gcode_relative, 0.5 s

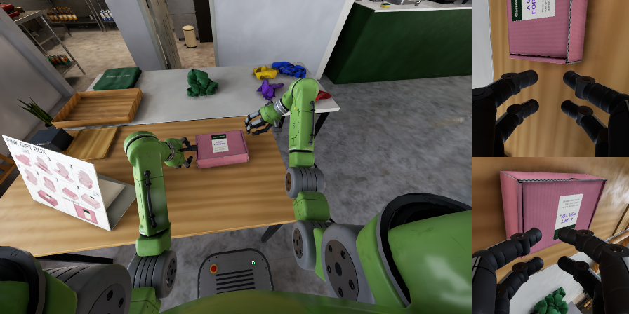R 610 -140 987, 16 62 -77, -18 78 59, 16, tips 18 -16 147, 18 16 147, -18 16 147, -18 -16 147. L 519 145 972, 57 -14 -81, -82 -4 -57, 26, tips 19 21 146, 18 -21 146, -18 -21 146, -18 21 146. Base. Camera 106 -9 1476, 59 -7 -80, -12 -99 0

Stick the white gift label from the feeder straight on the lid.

M2
